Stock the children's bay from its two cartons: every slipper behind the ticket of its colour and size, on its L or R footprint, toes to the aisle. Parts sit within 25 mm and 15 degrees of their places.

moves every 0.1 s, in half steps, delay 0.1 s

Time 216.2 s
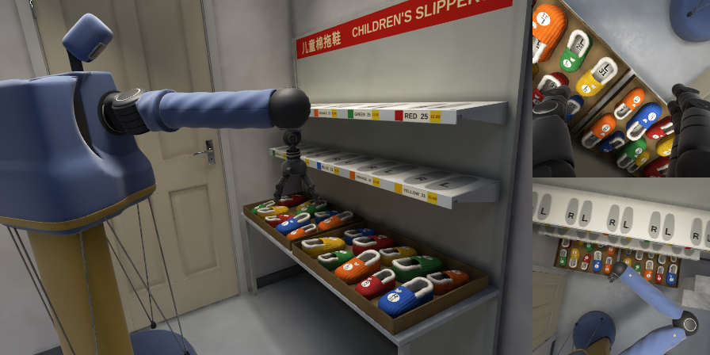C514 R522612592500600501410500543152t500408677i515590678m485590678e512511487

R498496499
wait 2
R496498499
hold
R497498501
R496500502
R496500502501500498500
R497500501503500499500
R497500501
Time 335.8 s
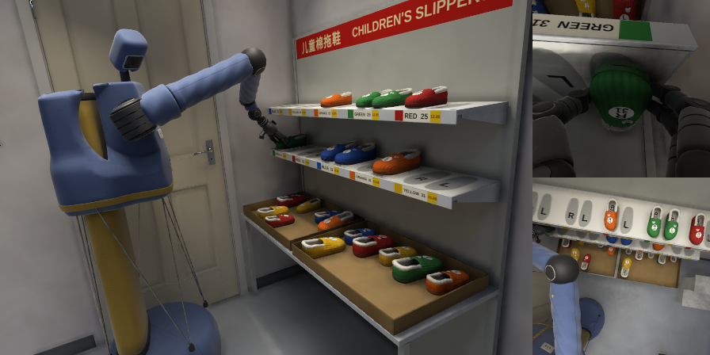C514 R521577753560574529457500590079t500449676i515550678m485551678e487466633

Rt500515499i500488499m500487499
Rt500506500i500495500m500495500
Rt500499500i500501500m500501500
Rt500498500i500502500m500502500
Rt500497500i500503500m500503500
hold
R496498499i500502500
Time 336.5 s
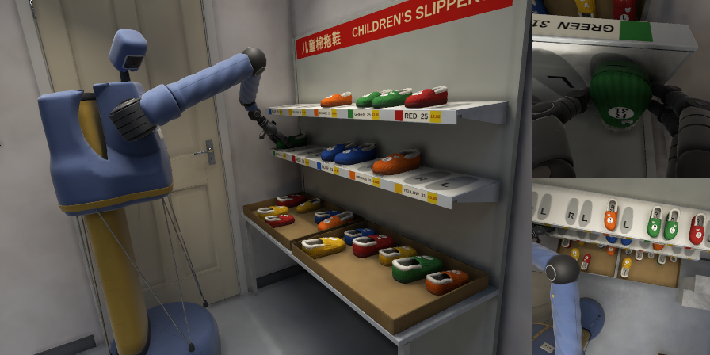C514 R521577753560574529457500590085t500445677i515552678m485554678e487466633

R483496493
R466494486
R442492475i500501500
R420490462e492478497
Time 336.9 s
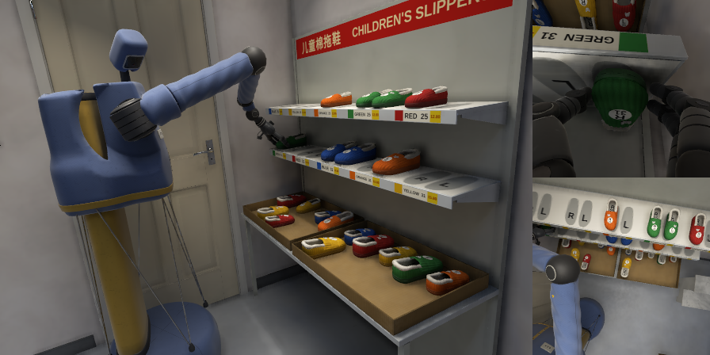C514 R514577750560574529457500590087t500445677i515554678m485554678e487465632

R409490456e487472501
R409492456e488478504
R429518456e498500503
R459546457e508520503
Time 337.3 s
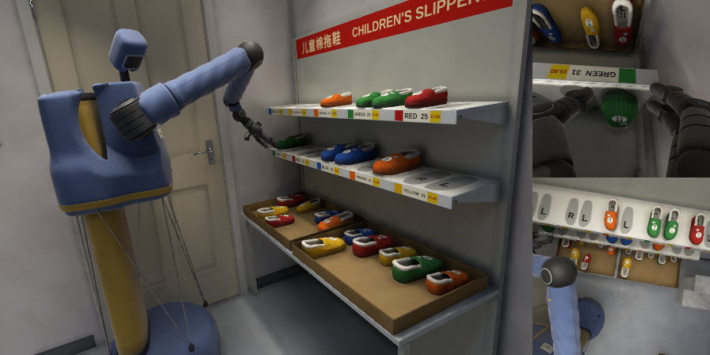C514 R496577741561574529457500590087t500445677i515554678m485554678e485460632

R490574459e519542501
R508592460e526556498
R521600463e529564493
R528598466
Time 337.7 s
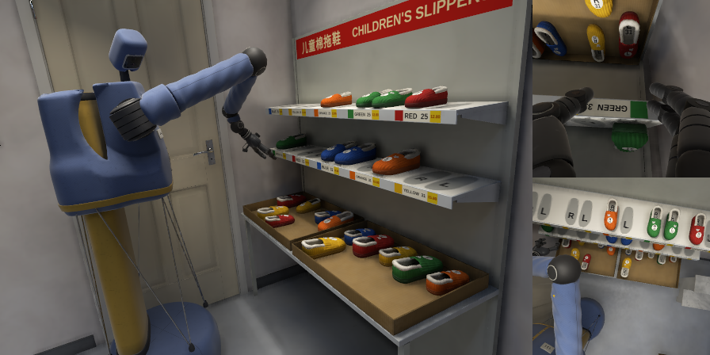C514 R497596732561574529457500590087t500445677i515554678m485554678e489470631

R538596470
R545592473e531570483
R555590477e527564482
R561586482500500500500e526564479
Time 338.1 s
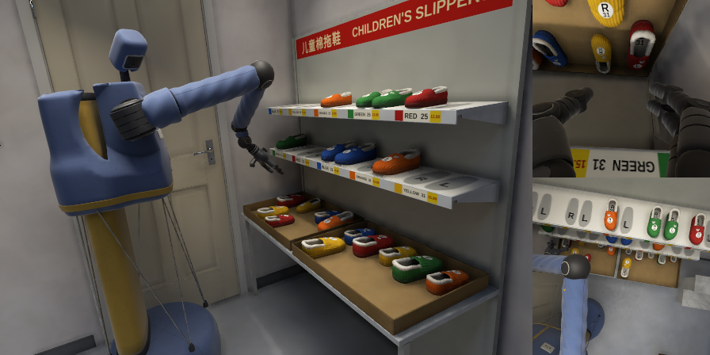C514 R507617727561574528458500591087t500445677i515554678m485554678e496484628

R568582486e526564477
R571578488500500500500e532580464
R573576489e538600451
R574576491e532594457
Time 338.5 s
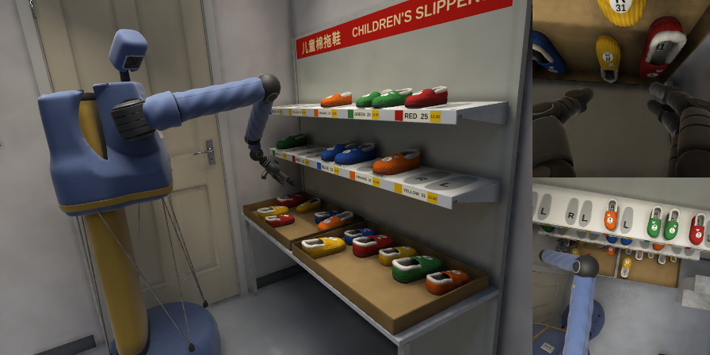C514 R523635724561575527458501591087t500445677i515554678m485554678e502500621

R572572491e528594452
R566566492e520582458
R553554493
R536532498
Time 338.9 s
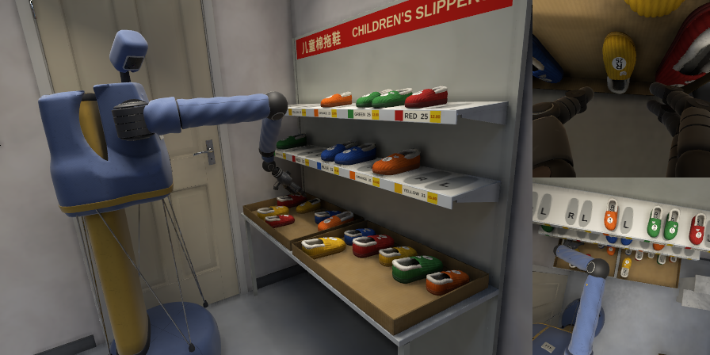C514 R538650722561575527458501591087t500445677i515554678m485554678e506516614

R516514499
hold
hold
hold
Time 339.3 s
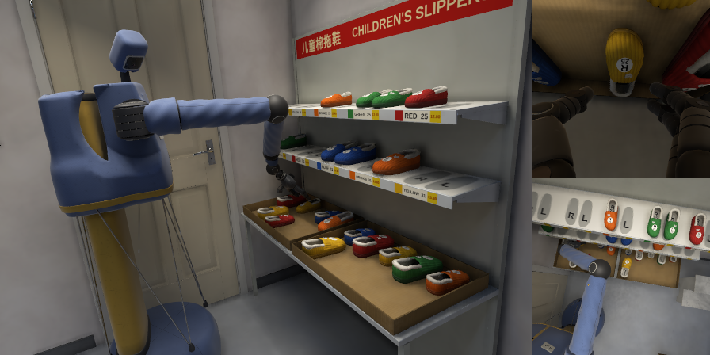C514 R540652722561574528458500591087t500445677i515554678m485554678e506518613

R498510503t500502500i500498500m500498500
R496522502t500504500i500497500m500497500e501540491
R495540504t500502500i500498500m500498500e500566486
R497552501500502500500t500505500i500496500m500496500e495564497
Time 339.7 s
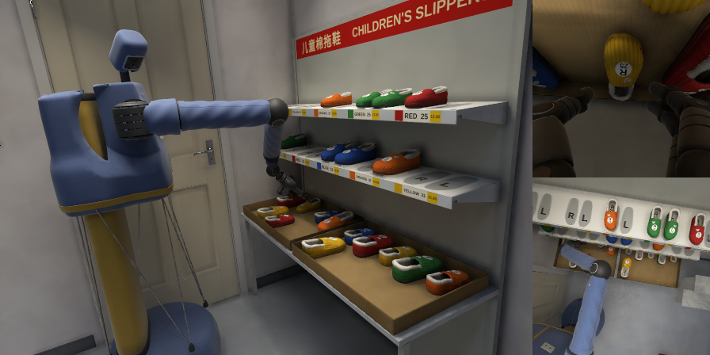C514 R540657722561575528458500591082t500447677i515552678m485552678e506525611

R496558502t500499500i500499500m500499500e490552510
R496556502501500498500t500499500i500501500
R496544502i500501500m500501500
R498528499i500501500e497540491
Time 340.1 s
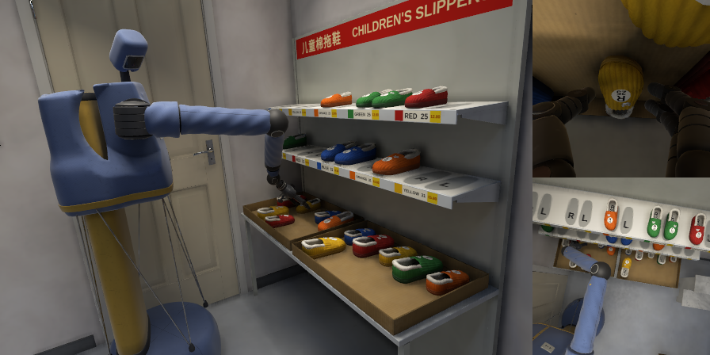C514 R540669722561574527459500591082t500447677i515551678m485551678e504534613

R498510499
hold
hold
R498498503
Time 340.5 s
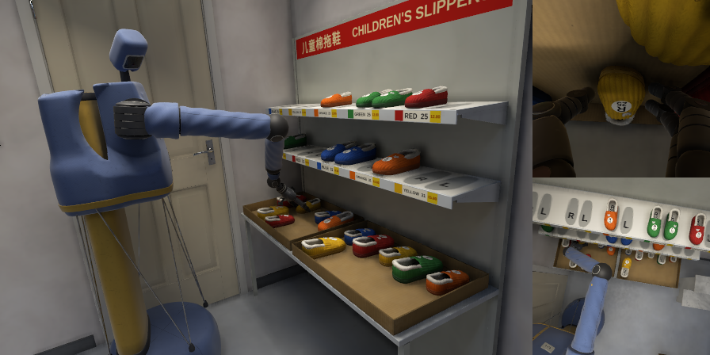C514 R540671722561574528459500591082t500447677i515552678m485551678e504537611

Rt500504500i500496500m500496500
Rt500512500i500488500m500488500
Ri500488500m500488500
Rt500512500i500488500m500488500
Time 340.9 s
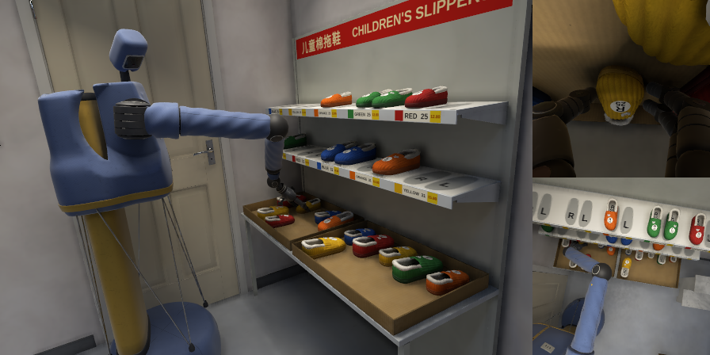C514 R540671722561574528459500591066t500455677i515544678m485543678e504537611

Rt500501500i500499500m500499500
Rt500508498i500496499m500495499
Rt500515497i500490498m500490498
Rt500519495i500486497m500486497
R497496501t500518496
R497486501t500519496i500485498m500485497
R499470502
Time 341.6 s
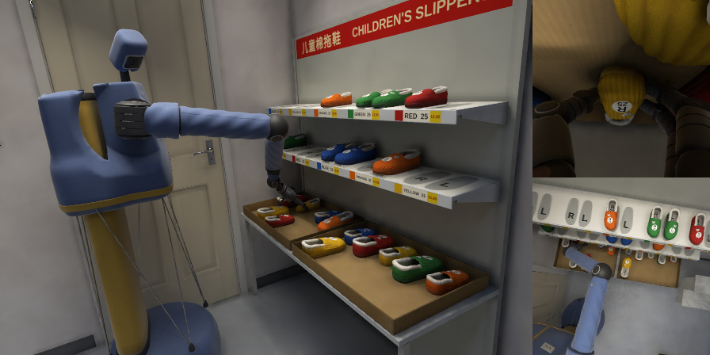C514 R539670722561574528459500591063t500457676i515543678m485542678e505537611

R500448500e507470493
R498432499e508462491
R500424500e510456490
R499426502e507462490
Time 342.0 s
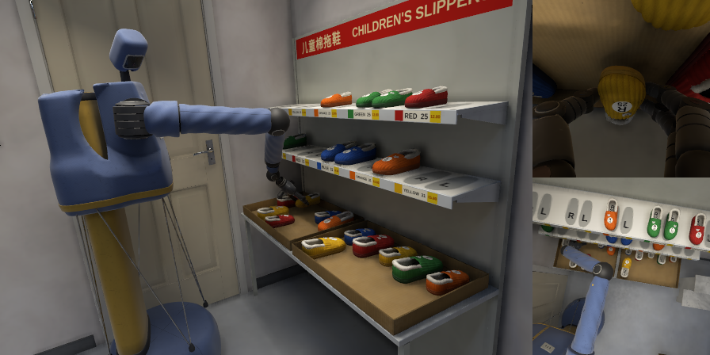C514 R540657722561574528459500591063t500457676i515543678m485542678e507528609

R499442502e503470495
R498464503
R499480502
hold
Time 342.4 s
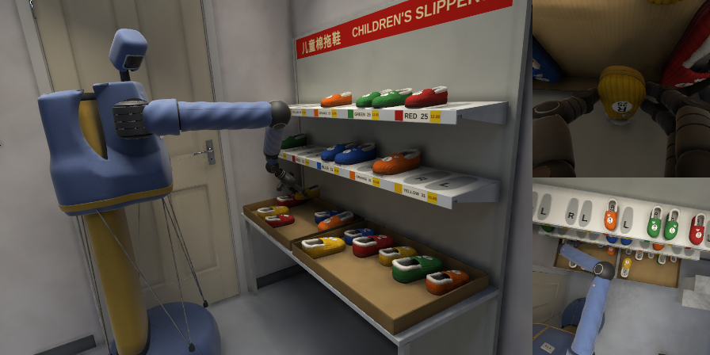C514 R540649722561574528459500591063t500457676i515543678m485542678e508523607

hold
hold
R486488493
R473474483
R454458471e509476480
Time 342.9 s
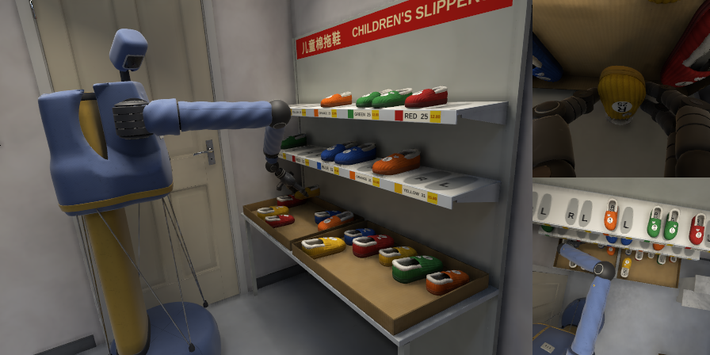C514 R538647721561574528459500591063t500457676i515543678m485542678e508521605

R439446458e507466476
R429438451e508462474
R426434449e507462476
R423434449e507464483
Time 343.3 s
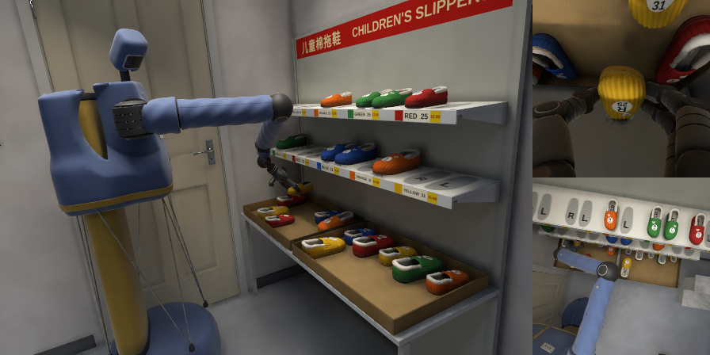C514 R525636711561574528458499591063t500457676i515543678m485542678e510513599

R425432451e502458489
R424432448e500456490
R428428450e498452496
R432428451e494444505
